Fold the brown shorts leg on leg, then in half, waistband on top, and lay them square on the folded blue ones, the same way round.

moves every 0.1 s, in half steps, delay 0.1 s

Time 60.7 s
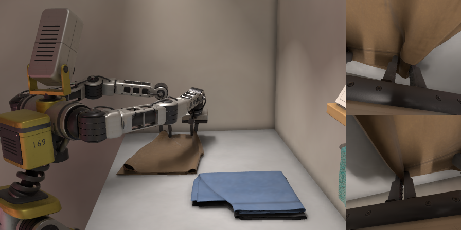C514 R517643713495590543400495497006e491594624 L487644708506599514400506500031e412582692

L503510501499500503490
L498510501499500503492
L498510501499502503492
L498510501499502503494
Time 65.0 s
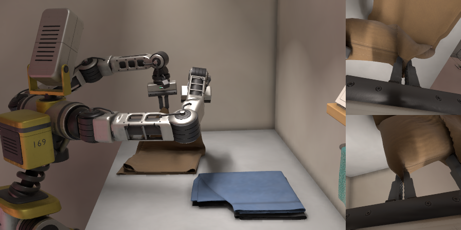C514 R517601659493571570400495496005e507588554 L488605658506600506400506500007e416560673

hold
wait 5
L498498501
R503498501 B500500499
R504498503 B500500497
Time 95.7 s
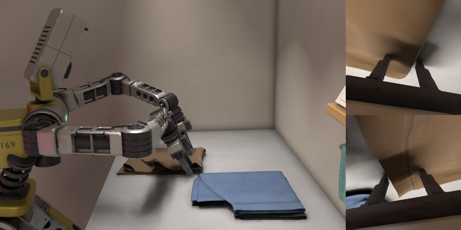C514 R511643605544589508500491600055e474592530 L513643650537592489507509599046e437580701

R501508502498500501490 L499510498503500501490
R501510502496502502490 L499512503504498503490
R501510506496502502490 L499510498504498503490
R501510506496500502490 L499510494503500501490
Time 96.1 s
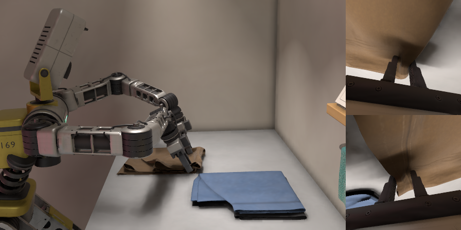C514 R511642607544589508500491600022e474591531 L513642649537592490506509599013e438580700

R501510506498500501490 L499510494501500502493
R502508508498500501490 L500510491501500502492
R502510504498500501493 L501510493501500502494
R500508504499500503492 L500508496501500502494
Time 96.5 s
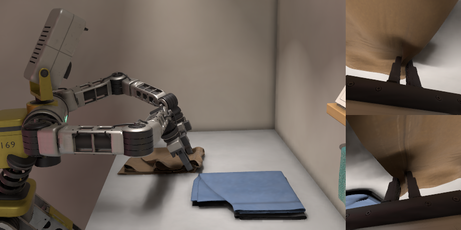C514 R511642608544589508500492600007e475591533 L513642648537592490506508599011e438579699

R501510502499500503495 L499510498501500502495
hold
L500508500
hold
L500510500
hold
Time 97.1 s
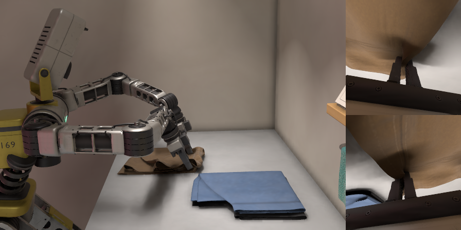C514 R511642608544589507500492600006e475591533 L513642648537592491506508600011e438579699

hold
R500498500501500506500
R498494501502500512500
R499492503501500515500
R499490503500498513500
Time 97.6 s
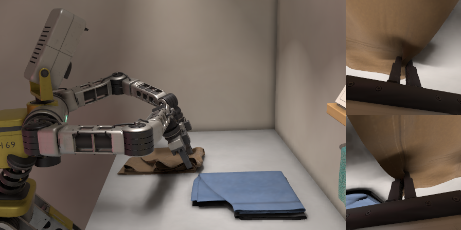C514 R511641608537592508500491600006e475591533 L513642648537592490506508600011e438579699

R499490503502498508500
hold
hold
hold
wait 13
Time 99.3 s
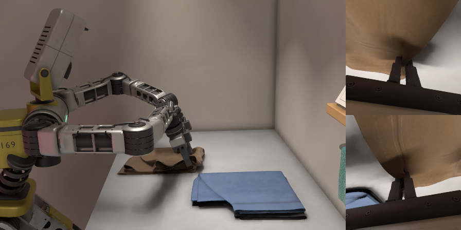C514 R511639609534594509500490600006e475591533 L513642648537592490506508600011e438579699

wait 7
R499502498501500506540
R499502498502500512540
R500504496504500516540
R498504496505500518524
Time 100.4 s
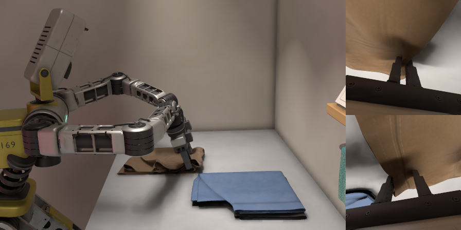C514 R510640608527596511501489599051e475591533 L513642648537592490506508600011e438579699

R498506496503500519500
R500508500501500515500
R501510502501500511500
R500512500502500508500
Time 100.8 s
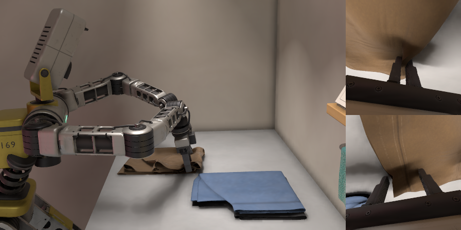C514 R510641608516598512502487599065e475593534 L513642648537592490506508600011e438579699

R500508500
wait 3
R500502500
R500506500
R500510500
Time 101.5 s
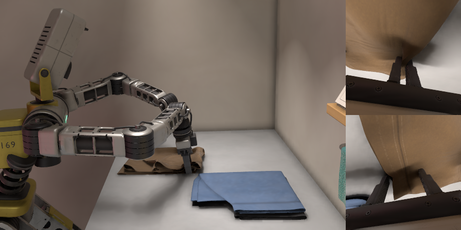C514 R510642608515598513502487599065e475594534 L513642648537592490506508600011e438579699

R502510499
R502510499
R500510500
hold
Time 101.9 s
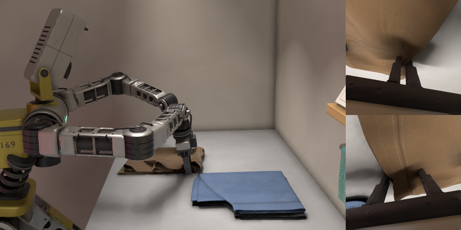C514 R510643608515598513502487599065e475594534 L513642648537592490506508600011e438579699

R500512500
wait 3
R500510500501500502485
R500510500505498502500
R500508500507498501500
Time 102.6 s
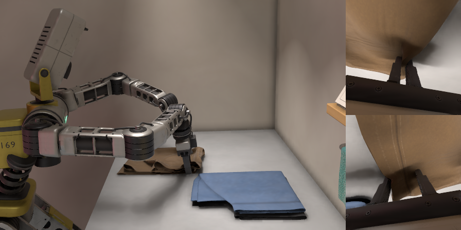C514 R510643608514598514502486599051e475595534 L513642648537592490506508599011e438579699

R501510502
R501510506503500501497
R503510510
R502510512504500500500
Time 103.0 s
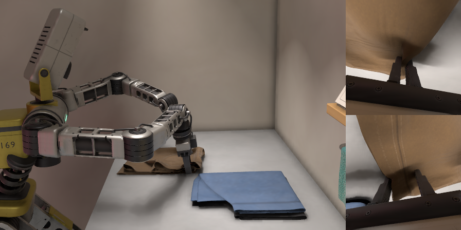C514 R510643608514598515502484599049e475595533 L513642647537592491506508600011e438579699

R501508511506498499500
R500508509509498500500
hold
hold
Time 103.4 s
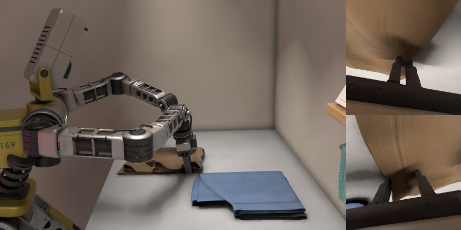C514 R510643609514597518501482598049e475595532 L513642648537592491506508600011e438579699

hold
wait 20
R500508509504500500490
R500510509509498500490
R499508507511498499494
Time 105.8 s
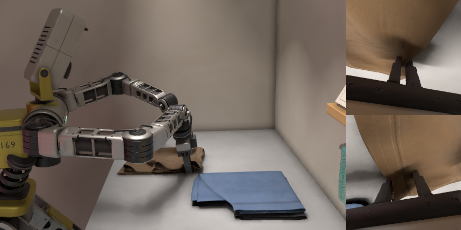C514 R510643609515597520501480598040e474596532 L513642648537592490506508599011e438579699

R500508509
R500508513
R501508515505500502500
R500508513507498501500
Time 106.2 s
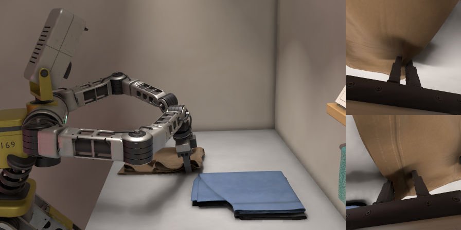C514 R510643610515596523501477597037e474596532 L513642648537592490506508600011e438579699

R501506511507498501500
R503502501498500501500 L501502502500500500500
R501502497
hold
